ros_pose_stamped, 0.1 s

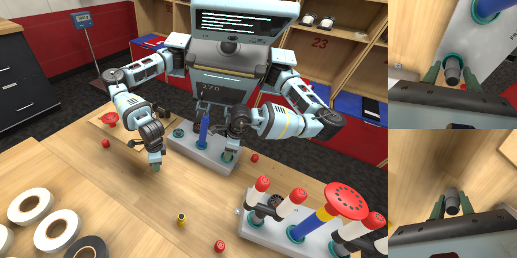R 547 -198 34, -1 0 -100, -89 -45 1, 33. L 447 96 97, 0 0 -100, -100 5 0, 55. Base. Camera 965 24 705, -71 -12 -70, -23 97 7
right_pose: {position: {x: 0.5468, y: -0.1984, z: 0.0335}, orientation: {x: 0.852, y: -0.524, z: -0.002, w: 0.003}}
right_gripper: {position: 0.0327}
left_pose: {position: {x: 0.4474, y: 0.0959, z: 0.0968}, orientation: {x: 0.688, y: -0.726, z: 0.003, w: 0.000}}
left_gripper: {position: 0.0547}
base: {forward: 0.0000, left: 0.0000, turn_left: 0.000}

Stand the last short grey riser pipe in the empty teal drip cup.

right_pose: {position: {x: 0.5466, y: -0.1985, z: 0.0338}, orientation: {x: 0.852, y: -0.524, z: 0.000, w: 0.003}}
right_gripper: {position: 0.0233}
left_pose: {position: {x: 0.4469, y: 0.0961, z: 0.1043}, orientation: {x: 0.687, y: -0.726, z: 0.004, w: 0.000}}
left_gripper: {position: 0.0594}
base: {forward: -0.0002, left: 0.0001, turn_left: 0.000}
